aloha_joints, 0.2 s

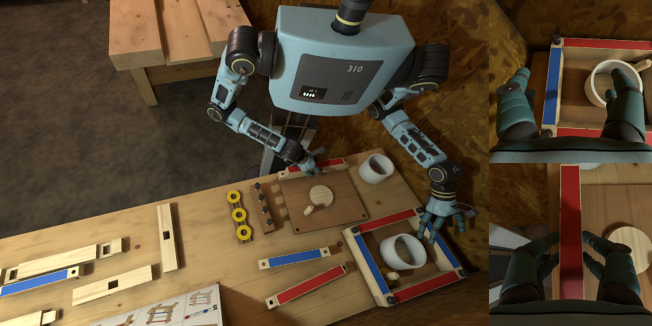R joints -13 23 -62 112 30 -58 37, 117 91 73, -18 63 -76, 96 28 0, 25, tips 19 -20 131, 19 21 131, -19 21 131, -19 -20 131. L joints -31 10 32 120 22 -51 92, 378 481 154, 65 28 -71, 39 -92 0, 112, tips 19 66 131, 19 -66 131, -19 -66 131, -19 66 131. Torso joints 837. Base. Camera 615 -203 906, -50 -1 -86, -8 100 4
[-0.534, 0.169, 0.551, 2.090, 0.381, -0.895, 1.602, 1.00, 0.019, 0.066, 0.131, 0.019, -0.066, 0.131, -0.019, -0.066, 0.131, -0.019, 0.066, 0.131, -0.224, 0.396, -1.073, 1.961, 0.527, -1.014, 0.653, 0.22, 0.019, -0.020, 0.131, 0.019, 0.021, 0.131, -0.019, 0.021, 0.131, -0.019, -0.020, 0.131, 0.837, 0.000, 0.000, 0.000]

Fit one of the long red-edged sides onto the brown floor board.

[-0.535, 0.169, 0.551, 2.090, 0.381, -0.894, 1.602, 1.00, 0.019, 0.066, 0.131, 0.019, -0.066, 0.131, -0.019, -0.066, 0.131, -0.019, 0.066, 0.131, -0.222, 0.395, -1.075, 1.939, 0.530, -0.990, 0.638, 0.09, 0.019, -0.010, 0.127, 0.019, 0.004, 0.125, -0.019, 0.005, 0.125, -0.019, -0.005, 0.126, 0.837, 0.000, 0.000, 0.000]
